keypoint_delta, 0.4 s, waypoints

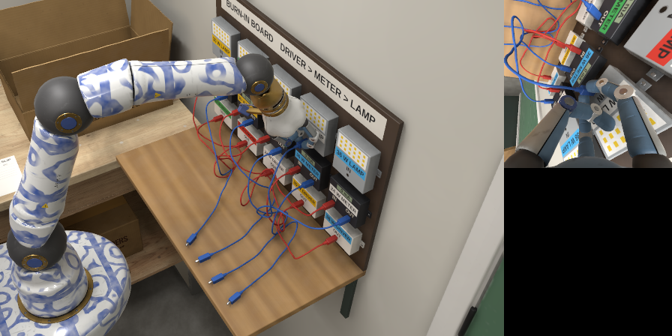R 121 789 927, 43 86 28, 71 -52 48, 17, tips 0 27 100, 12 -1 143, -11 -1 142. Base. Camera 1053, 1 68 73, 100 -2 0

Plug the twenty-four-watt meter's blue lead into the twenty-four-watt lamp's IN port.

R503501501511492510489507495t500500500i485502493m514502494 B500500500
